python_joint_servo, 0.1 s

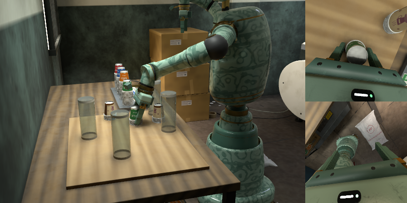R joints 146 63 -103 126 -100 125 -159, 350 -263 327, 0 0 -100, 0 -100 0, 110. L joints 81 93 -95 108 82 -64 73, 420 544 33, 30 18 -94, 50 -86 -1, 66. Torso joints 274. Base. Camera 22 1720 519, 25 -92 -31, -97 -26 -2
right.servo_j([2.547, 1.093, -1.801, 2.205, -1.753, 2.175, -2.782])
right.gripper.move(0.110)
left.servo_j([1.408, 1.615, -1.653, 1.883, 1.423, -1.110, 1.282])
left.gripper.move(0.066)
torso.move(0.274)
base.move(0.000, 0.000, 0.000)

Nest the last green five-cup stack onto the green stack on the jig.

left.servo_j([1.408, 1.614, -1.652, 1.883, 1.424, -1.111, 1.282])
left.gripper.move(0.053)
